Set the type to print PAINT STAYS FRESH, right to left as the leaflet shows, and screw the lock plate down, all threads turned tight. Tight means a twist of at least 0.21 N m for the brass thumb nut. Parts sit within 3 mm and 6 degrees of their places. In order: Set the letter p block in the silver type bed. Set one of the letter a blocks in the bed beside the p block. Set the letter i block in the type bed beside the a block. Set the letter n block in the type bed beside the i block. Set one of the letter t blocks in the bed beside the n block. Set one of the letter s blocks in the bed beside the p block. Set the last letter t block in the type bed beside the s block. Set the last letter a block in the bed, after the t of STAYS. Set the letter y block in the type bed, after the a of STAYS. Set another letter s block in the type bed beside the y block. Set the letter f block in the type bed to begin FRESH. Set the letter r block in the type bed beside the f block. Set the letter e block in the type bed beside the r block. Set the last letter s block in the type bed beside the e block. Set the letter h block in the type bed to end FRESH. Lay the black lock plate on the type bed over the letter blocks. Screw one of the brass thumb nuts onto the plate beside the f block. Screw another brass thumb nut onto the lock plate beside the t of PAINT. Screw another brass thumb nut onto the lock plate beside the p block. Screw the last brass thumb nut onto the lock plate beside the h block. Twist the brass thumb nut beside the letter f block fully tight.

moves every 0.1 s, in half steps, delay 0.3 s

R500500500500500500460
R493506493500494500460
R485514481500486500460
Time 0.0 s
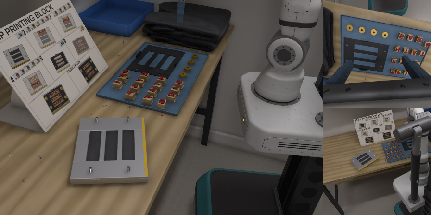C536 R526605536500600500492500400110e601510496

R469532461500472500460
R451548442500454500460
R438564424500440500460
R431576414500434500460
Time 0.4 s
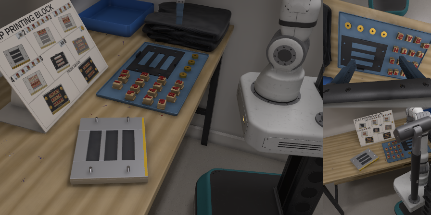C536 R521609530500600500507500400081e598511496

R428584411500432500500
R428588411499430501500
R428588411499430501500
R428586411499432501500
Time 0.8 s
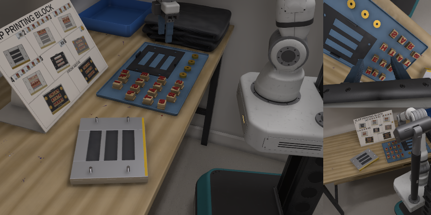C536 R507625513501600501551500414045e584513497

R428578414499434501500
R432570418499436501500
R446554433499448501500
R462538453499464501500
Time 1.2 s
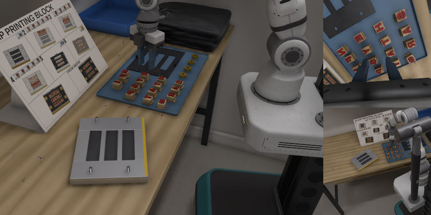C536 R495640497501600500582500443037e563520494

R480520475499480501500
R492506491
hold
hold
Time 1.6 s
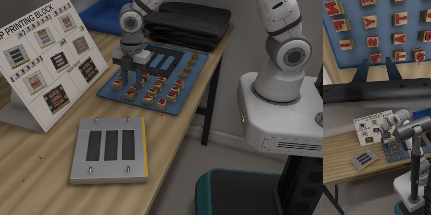C536 R486649486500600500595500469037e553526489

R500500500500500500500
R499506501
R500514503
R500518503
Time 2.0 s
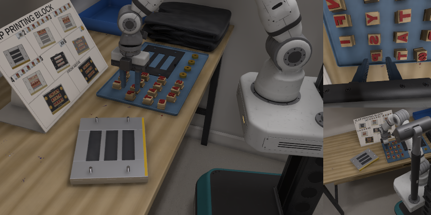C536 R486649486500600500595500469037e553526489

R500518503
R499522501
R500526500500500500495
R500524500
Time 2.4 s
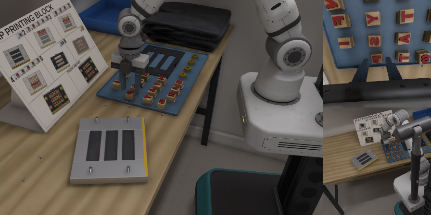C536 R486652487500600500595500469037e550528489

R501514501
R501506501
R500502500
hold
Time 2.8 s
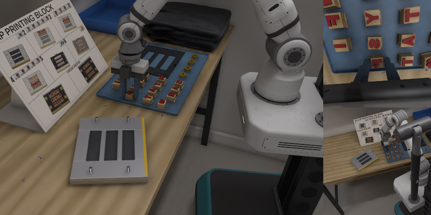C536 R486657487500600500595500469032e548530489

R500500500500500500487
hold
hold
hold
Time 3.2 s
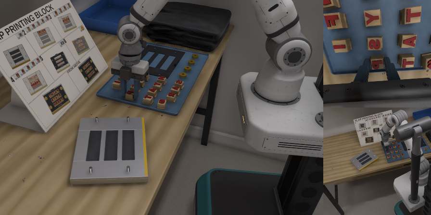C536 R486657487500600500595500469025e548530489

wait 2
R500482500
R499464499
R499446496
R496442487500496500500
R486456461500490500500
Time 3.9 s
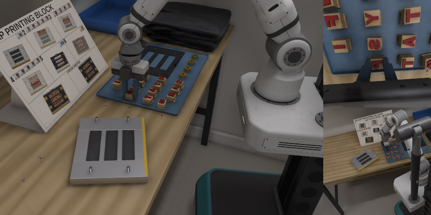C536 R486655487500600500595500469025e550529489

R473476432500486500500
R458492402500480500500
R451498382500474500500
R448500371500470500500
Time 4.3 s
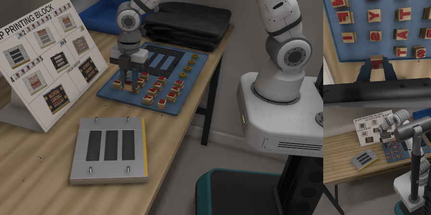C536 R484645482500600500596500473025e553526486

R448502368499472501500
R449504375499474501500
R455504387499474501500
R465504415499480501500
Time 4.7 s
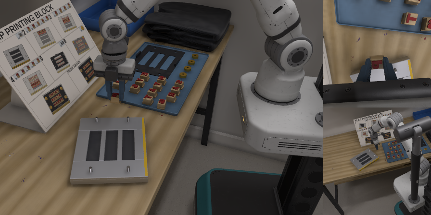C536 R474645457500600501600500491025e546533474

R479504445499488501500
R491502476
hold
hold
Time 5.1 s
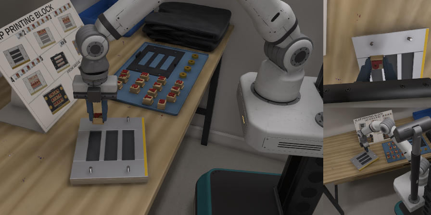C536 R466645436500600500600500507025e540541465

hold
hold
R501508501
R500518503
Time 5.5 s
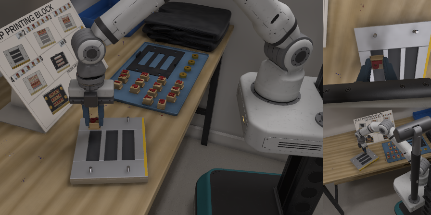C536 R465646434500600500600501508025e540541464

R500524503
R500524503
R501522501
R501520501
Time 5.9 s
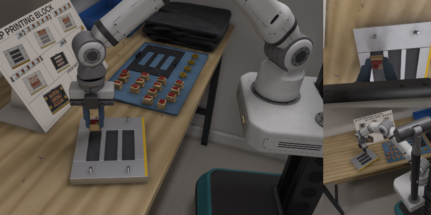C536 R465649435500600500600500508025e539543464

R499514501
R499510501
hold
hold
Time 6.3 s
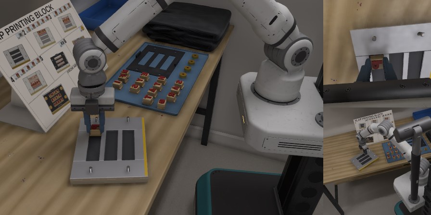C536 R465653435500600500600500508025e538544464

hold
R500500500499500499510
hold
hold
hold
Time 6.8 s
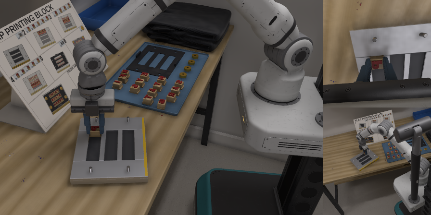C536 R465653435500600500600500508025e537545464

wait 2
R500486500
R503472503
R509466513500502500500
R519470529500506500503
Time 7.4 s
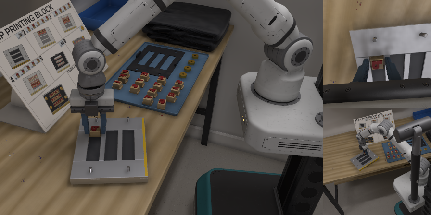C536 R465653435500600499600500508035e537544464

R538482555500512500500
R555492577500518500500
R564498593501522499500
R568498600501524499500
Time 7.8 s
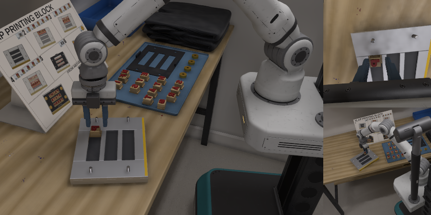C536 R469647441500600499600500504038e542538468

R570500602500524500500
R573498602500524500500
R571498600501522499500
R570500602501522499500
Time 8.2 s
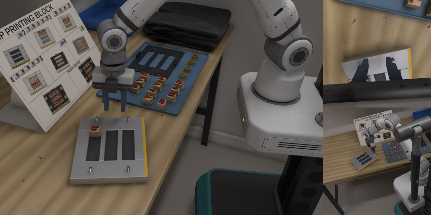C536 R483647461500600499599500487038e551529478

R566508597501522499500
R563516589501522499500
R547522565501516499500
R530522544500510500500
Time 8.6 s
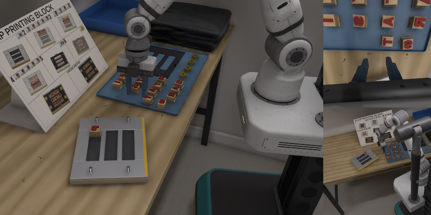C536 R495647480500600499596500473038e560522488

R512514519
R505504506
hold
hold
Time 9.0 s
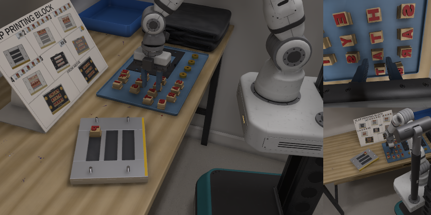C536 R504652492500600499593500463038e562521492

R497514500
R499526501501500501494
R500530500
R500522500
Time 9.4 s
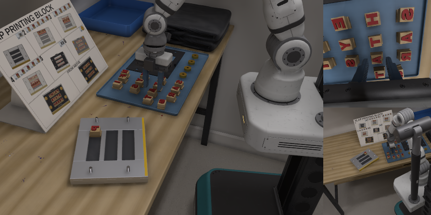C536 R504652492500600499593500464038e561521492

hold
R500504500
hold
R501500499500500500487
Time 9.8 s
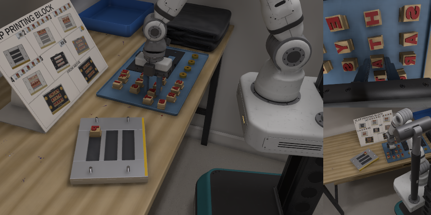C536 R504657492500600500593500464032e558523492

hold
hold
hold
hold
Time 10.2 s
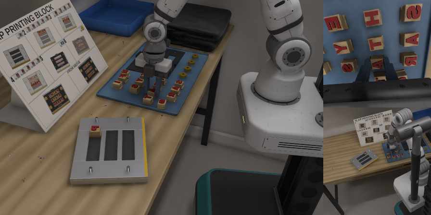C536 R504657492499600500593500464025e558523492

hold
R500482500
R500464500
R497446497
R492442488501498499500
R477454464501492499500
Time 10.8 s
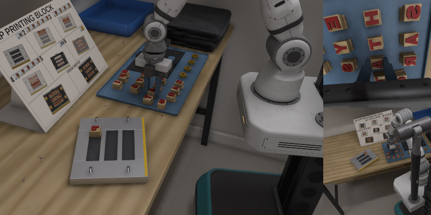C536 R504655492499600500593500464025e560522492

R460476433499486499500
R441492404499480499500
R429498386500476500500
R423500375499474501500
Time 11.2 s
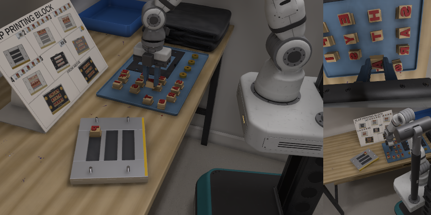C536 R500645485500600500595500468025e564520489

R423502373499474501500
R424502374499474501500
R424502374499474501500
R427502380499476501500
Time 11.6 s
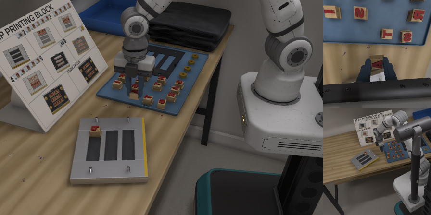C536 R485644460500600500599500486025e553527478

R432506391499478501500
R449506419500482500500
R468506448500488500500
R484502477
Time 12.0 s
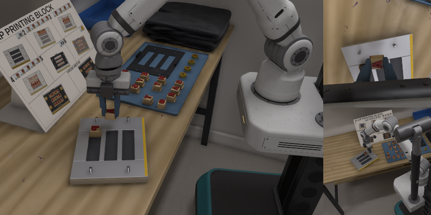C536 R470645435500600500600500503025e543538465

R495500491499498501500
hold
hold
R501508501
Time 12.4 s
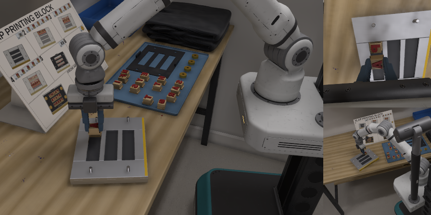C536 R466646428500600500600500509025e540543461

R501518501499500501500
R501524501
R500524503
R500522503
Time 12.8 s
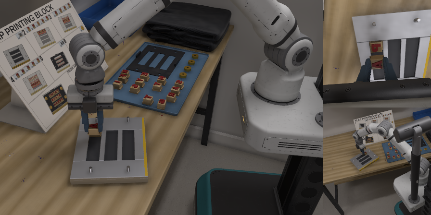C536 R466647428500600500600500509025e539543461

R500520503
R501514501
R500510500
R500506500
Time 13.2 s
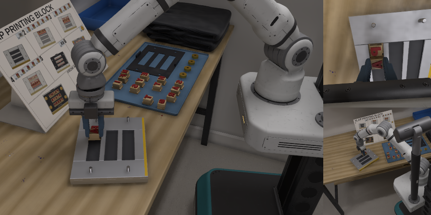C536 R466652429499600499600501509025e538545461

hold
hold
R500500500500500500510
hold
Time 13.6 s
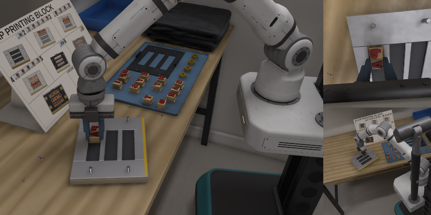C536 R466653429499600499600501509025e538546461

hold
hold
hold
hold
R500484500
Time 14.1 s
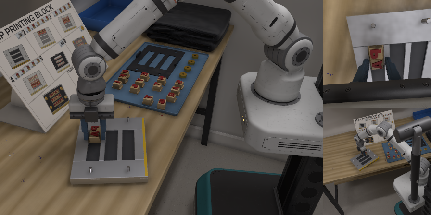C536 R466654429499600499600501509035e538546461

R500470503
R502466517500504500500
R504472537500506500503
R507482572500512500500
R513494602500518500500
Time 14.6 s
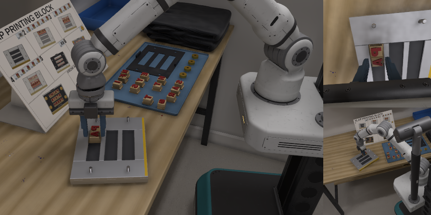C536 R466649430499600500600501508035e539543462

R515498622501520499500
R514500629501522499500
R514500632500522500500
R515500634500522500500
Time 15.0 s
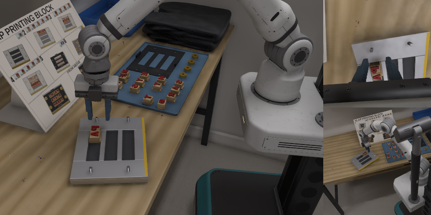C536 R468647449499600500600501497038e542537472

R516498632501522499500
R515500631501522499500
R514508626501522499500
R514516615500520500500
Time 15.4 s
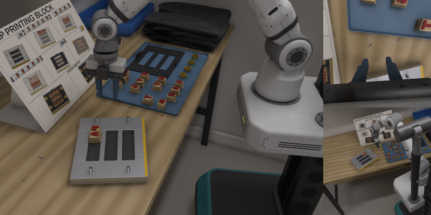C536 R471647476500600499598500481038e544533485

R511522585500514500500
R508522555501510499500
R503514527
hold
